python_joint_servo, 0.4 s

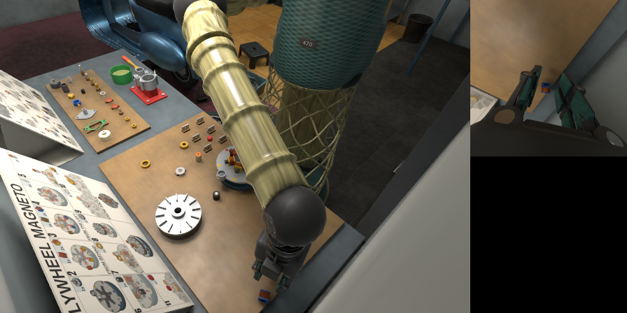R joints 100 -3 63 56 -65 -74 -125, 887 193 78, -1 0 -100, 4 100 0, 36. Torso joints 682. Base. Camera 1115 208 655, -60 -30 -74, -48 88 3
arm.servo_j([1.753, -0.056, 1.100, 0.976, -1.131, -1.298, -2.176])
arm.gripper.move(0.036)
torso.move(0.682)
base.move(0.000, 0.000, 0.000)

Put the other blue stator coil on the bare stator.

arm.servo_j([1.743, -0.064, 1.090, 0.962, -1.138, -1.276, -2.198])
